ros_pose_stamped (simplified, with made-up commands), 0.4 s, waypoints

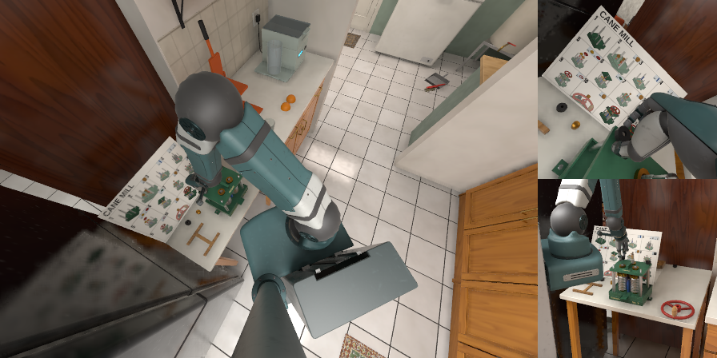R 395 327 187, 0 0 -100, 74 67 0, 18, tips 15 24 125, 15 71 125, 7 43 74. Base. Camera -2 152 929, 41 -15 -90, -35 -94 0
pose: {position: {x: 0.3950, y: 0.3270, z: 0.1869}, orientation: {x: -0.403, y: -0.915, z: 0.000, w: 0.000}}
gripper: {position: 0.0179}
thumb: {thumb_x: 0.0154, thumb_y: 0.0241, thumb_z: 0.1245}
index: {index_x: 0.0152, index_y: 0.0706, index_z: 0.1250}
middle: {middle_x: 0.0066, middle_y: 0.0434, middle_z: 0.0740}
base: {forward: 0.0000, left: 0.0000, turn_left: 0.000}

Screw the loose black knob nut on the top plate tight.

pose: {position: {x: 0.3947, y: 0.3267, z: 0.1875}, orientation: {x: -0.398, y: -0.917, z: 0.000, w: -0.005}}
gripper: {position: 0.0038}
thumb: {thumb_x: -0.0003, thumb_y: 0.0351, thumb_z: 0.1248}
index: {index_x: 0.0309, index_y: 0.0597, index_z: 0.1246}
middle: {middle_x: 0.0066, middle_y: 0.0433, middle_z: 0.0737}
base: {forward: -0.0001, left: 0.0000, turn_left: 0.000}
